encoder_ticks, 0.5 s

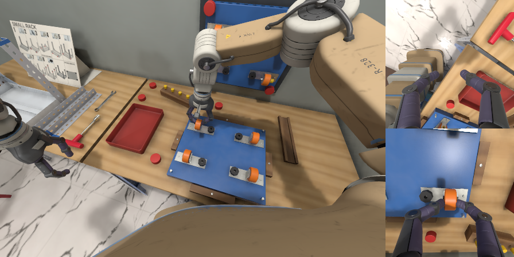R joints 102 8 -117 78 -65 16 101, 448 -136 80, 2 3 -100, 50 86 4, 18, tips 0 -16 144, 0 18 146. L joints 123 45 -127 119 -68 13 -18, 349 321 140, 0 0 -100, 100 5 0, 42, tips 0 30 146, 0 -29 147. Torso joints 514. Base. Camera 92 -17 553, 56 -14 -81, -25 -97 0
3212,2139,714,2933,1312,2227,3201,18,0,-16,144,0,18,146,3450,2559,603,3397,1275,2198,1843,42,0,30,146,0,-29,147,514,0,0,2048

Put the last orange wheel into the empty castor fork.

3256,2138,694,2950,1331,2248,3142,28,0,-21,144,0,23,146,3451,2559,604,3398,1275,2198,1843,42,0,30,146,0,-30,147,513,0,0,2048
